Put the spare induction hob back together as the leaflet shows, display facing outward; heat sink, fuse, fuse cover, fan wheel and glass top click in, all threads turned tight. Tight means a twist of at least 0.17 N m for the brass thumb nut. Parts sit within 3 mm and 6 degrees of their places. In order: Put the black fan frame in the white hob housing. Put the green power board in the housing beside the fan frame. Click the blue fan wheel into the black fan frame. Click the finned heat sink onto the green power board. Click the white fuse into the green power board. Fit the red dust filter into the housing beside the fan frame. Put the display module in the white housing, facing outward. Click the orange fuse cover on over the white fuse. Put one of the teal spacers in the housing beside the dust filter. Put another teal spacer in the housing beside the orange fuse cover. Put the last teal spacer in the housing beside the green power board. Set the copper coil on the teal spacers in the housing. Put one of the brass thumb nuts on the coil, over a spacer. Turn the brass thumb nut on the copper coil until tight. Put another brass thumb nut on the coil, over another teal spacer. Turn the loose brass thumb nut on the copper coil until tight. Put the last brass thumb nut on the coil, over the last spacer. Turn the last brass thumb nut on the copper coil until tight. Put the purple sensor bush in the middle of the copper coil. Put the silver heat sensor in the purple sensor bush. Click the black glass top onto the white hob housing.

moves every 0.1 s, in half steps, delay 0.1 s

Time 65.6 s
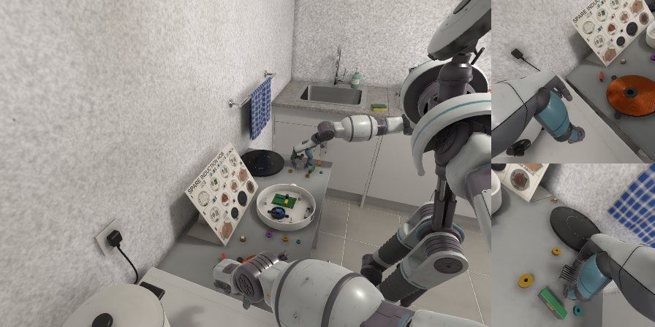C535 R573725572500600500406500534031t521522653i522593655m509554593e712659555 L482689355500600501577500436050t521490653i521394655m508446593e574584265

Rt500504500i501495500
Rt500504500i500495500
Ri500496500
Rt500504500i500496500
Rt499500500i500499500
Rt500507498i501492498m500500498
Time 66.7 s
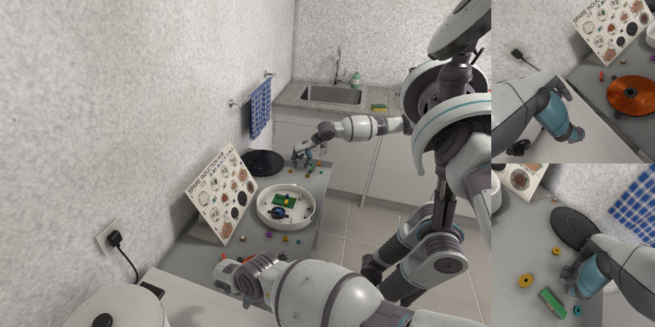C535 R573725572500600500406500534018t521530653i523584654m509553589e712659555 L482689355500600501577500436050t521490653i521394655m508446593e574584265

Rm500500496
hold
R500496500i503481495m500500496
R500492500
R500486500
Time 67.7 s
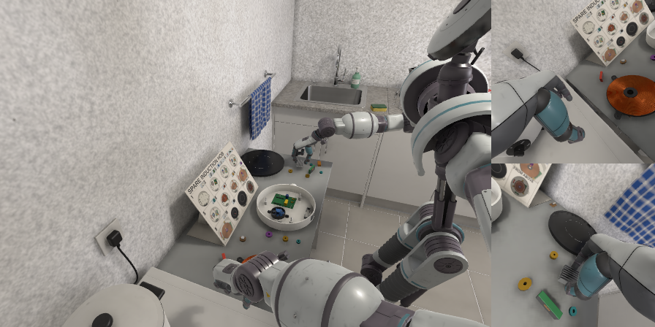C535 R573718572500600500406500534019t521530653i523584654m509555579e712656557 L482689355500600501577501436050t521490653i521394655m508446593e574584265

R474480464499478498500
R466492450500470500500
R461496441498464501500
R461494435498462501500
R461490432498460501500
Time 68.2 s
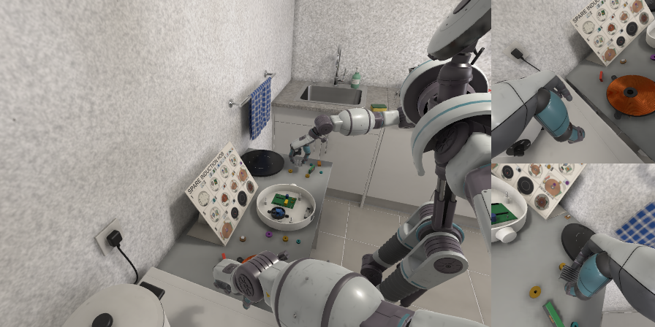C535 R566714562501600500401500514020t521530653i523584654m509555579e706653563 L482689355500600501577500436050t521490653i521394655m508446593e574584265

R462490429497460499500
R461486432497460499500
R461486432498460501500
R461484432498458501500
R462486429498458501500
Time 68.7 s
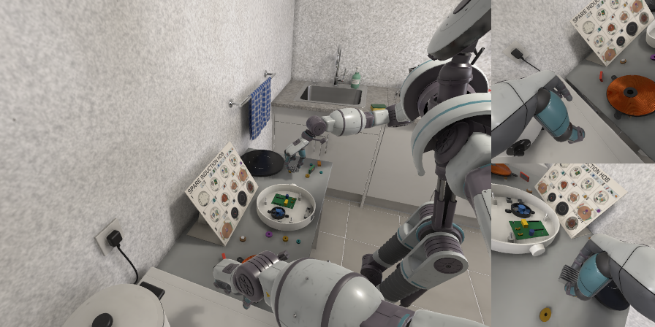C535 R556711544501600500402501479020t521530653i523584654m509555579e694653567 L482689355500600501577500436050t521490653i521394655m508446593e574584265

R461486432497460499500e434528496
R461488432497460499500
R459488431497460499500
R459490431500460500500
R460492428500460500500
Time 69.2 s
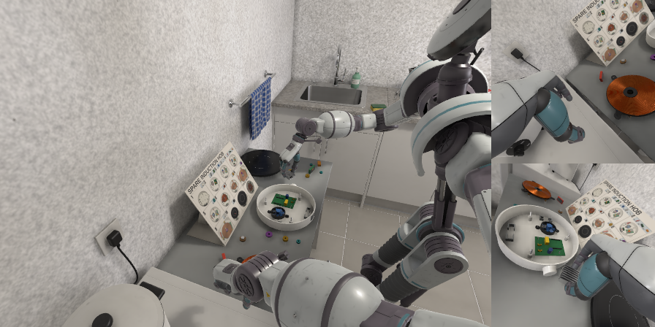C535 R547707526501600500416501445020t521530653i523584654m509555579e677659566 L482689355500600501577500436050t521490653i521394655m508446593e574584265

R459494426499460498500t503520495
R458494425499460498500
R460498424500460500500
R463498427498464501500
R469500435498470501500
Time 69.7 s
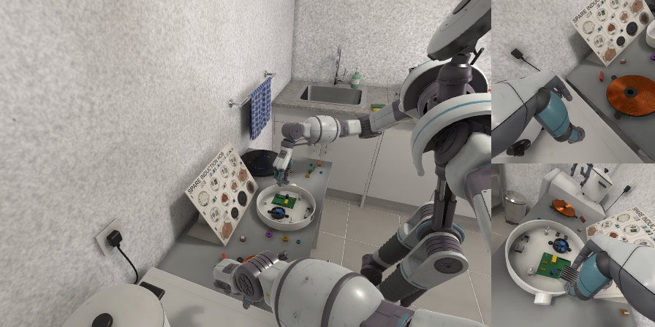C535 R536706507501600501441502419019t522530653i523584654m509555579e655666561 L482689355500600501577500436050t521490653i521394655m508446593e574584265

R476510449499478498500
R485524463499484498500
R490540478500490500500
R498550490
R501544497
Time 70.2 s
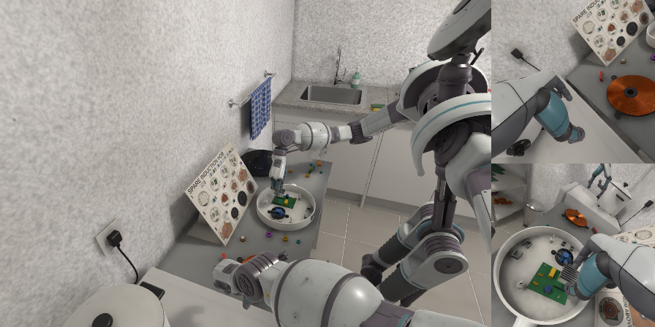C535 R531710495501600501458501409019t522530653i523584654m509555579e643670555 L482689355500600501577500436050t521490653i521394655m508446593e574584265

R500530500
R498514501
R500506500
hold
hold
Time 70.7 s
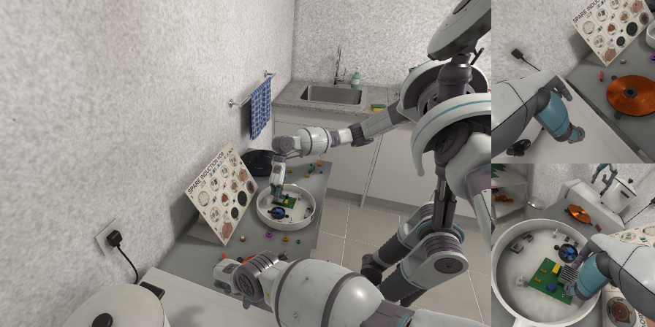C535 R530718495501600501458501409019t522530653i523584654m509555579e644672554 L482689355500600501577500436050t521490653i521394655m508446593e574584265

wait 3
R500502500
R498506501498500501500
R498510501496502502500
R498508501
R500506500
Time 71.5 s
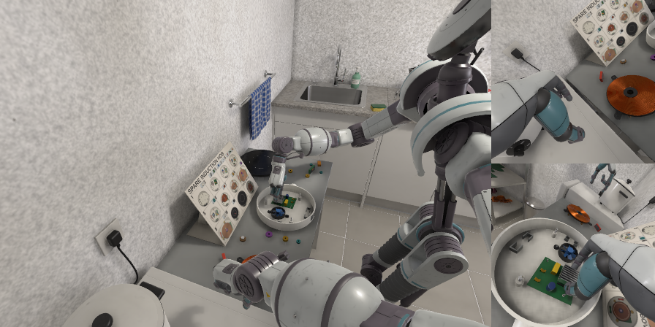C535 R530719495500600499457499410019t522530653i523584654m509555579e644672553 L482689355500600501577500436050t521490653i521394655m508446593e574584265

R500504500
hold
R500504500
R500506500
R500508500
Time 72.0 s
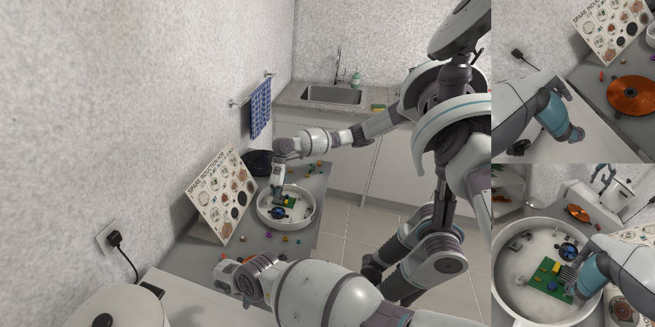C535 R530720495500600499457499410019t522530653i523584654m509555579e645672553 L482689355500600501577501436050t521490653i521394655m508446593e574584265

R500506500
R500506500
R500510500
R500500500
R500500500500500500500
hold
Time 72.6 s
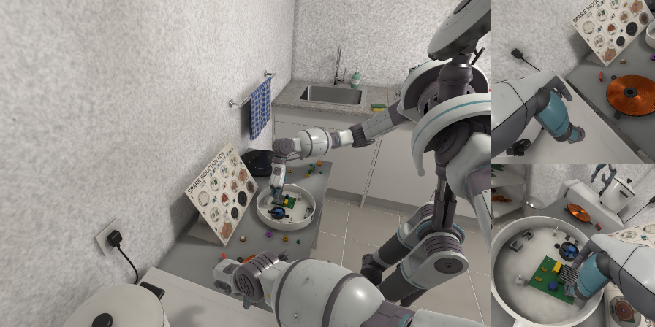C535 R530721495500600499457499410019t522530653i523584654m509555579e645673553 L482689355500600501577500436050t521490653i521394655m508446593e574584265

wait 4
R500504500t503527493i504474492
R500510500t503528492i504472491
R501514502t503530492i504471491
R501518502
R501520502
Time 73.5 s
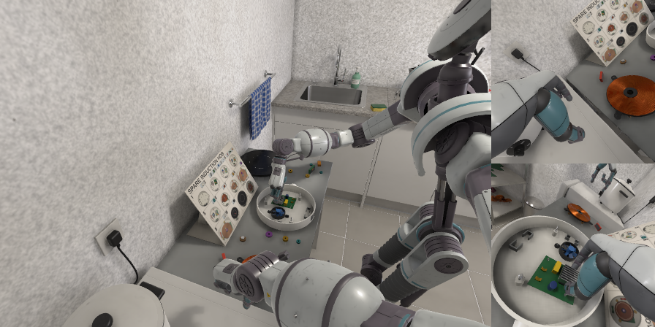C535 R530721495500600499457499410019t522530653i523584654m509555579e645673553 L482689355500600501577501436050t521490653i521394655m508446593e574584265

R500520500
R500520500
hold
hold
R498500501t501521495i503479495
R500500500t500506499i501494499
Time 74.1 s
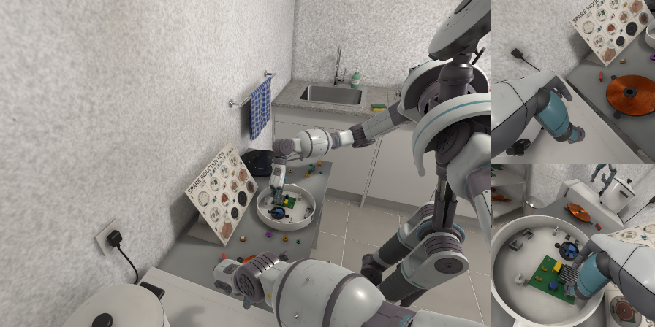C535 R530721495500600499457499410019t522530653i523584654m509555579e645673553 L482689355500600501577500436050t521490653i521394655m508446593e574584265

Rt500499500i500500499
Ri500501500
hold
Rt501500500i500501500
Rt501497500i500502500
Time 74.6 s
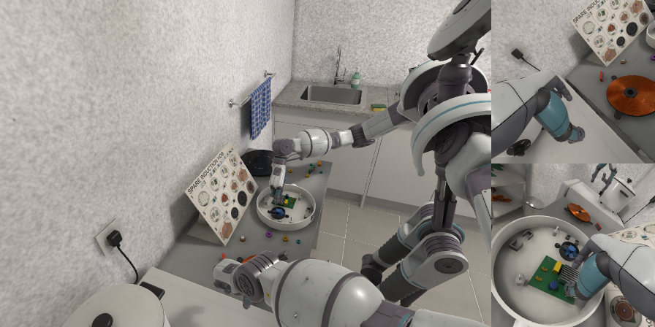C535 R530721495500600499457499410022t522528653i522586655m509555579e645673553 L482689355500600501577501436050t521490653i521394655m508446593e574584265

Rt500495500i499505500m500499505
R500498500m500498508
R500494500t499498500m500498509
R501484502m500500508
R500472500m500501506
R500456500t500501500
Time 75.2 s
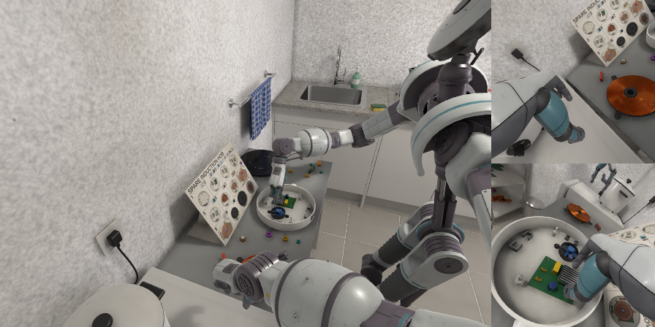C535 R530720495500600499457499410028t522524653i522591655m509553589e645672553 L482689355500600501577501436050t521490653i521394655m508446593e574584265

R500448500
R500456500
R500470500
R500486500m500500501
hold
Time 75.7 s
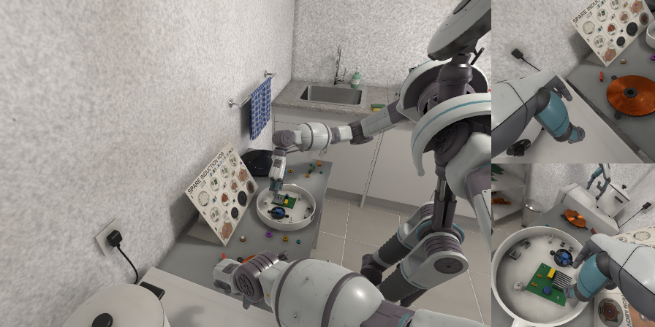C535 R530709495500600499457499410028t522524653i522592655m509554592e643669556 L482689355500600501577501436050t521490653i521394655m508446593e574584265

hold
hold
R493488508501500502500t500503500i501496500
R483474517501502502500t500506500i501493500
R476470529502504504500t500509500i501490500
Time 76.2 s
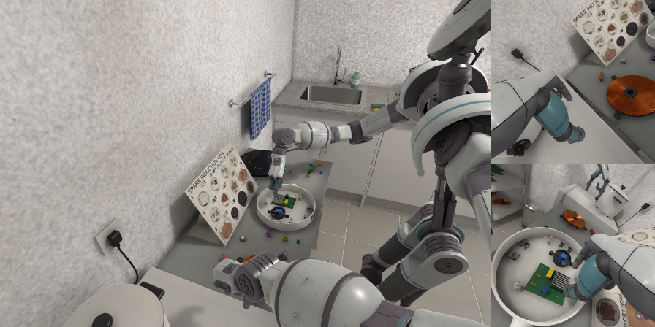C535 R529707496499600500457499410025t522526653i522589655m509554593e643669556 L482689355500600501577501436050t521490653i521394655m508446593e574584265

R476478538502504504500t499510500i500495500
R491480553502504504500t499503500i500495500
R509480566t500503500i501496500
R517480578502502504500t500499500i500499500
R512482587t501507498i501493498m500500498
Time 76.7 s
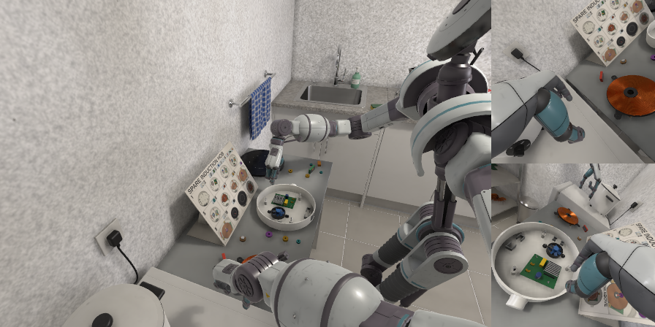C535 R527700509497600501455499411011t521535653i523580655m509554593e643665560 L481689355500600501577501436050t521490653i521394655m508446593e574584265

R495490588501502502500t500501500i500499500m499500500
R475500589i500499500
R456512585502502499500t501508498i501492498m500500498
R440516583t500499500i500501500m501500500
R428520578503502501500t500501500i500499500
